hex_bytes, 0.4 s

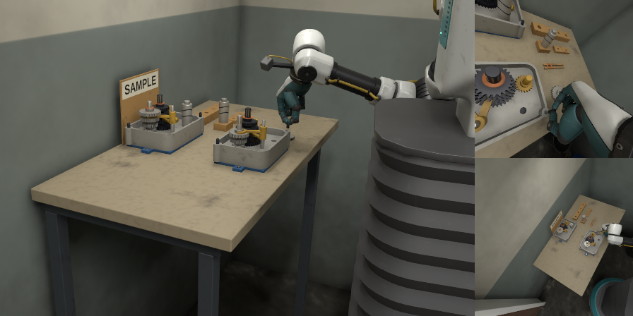R 150 398 1277, 11 98 -14, -31 17 94, 0, tips 17 35 106, 19 54 108, 7 45 63, -10 43 56, -22 42 50. Base. Camera 1261, 1 36 93, 100 -4 0

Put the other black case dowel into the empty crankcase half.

81E7F985F7AC9087F5FFF800800800800800800800800800800800800800800800800800800
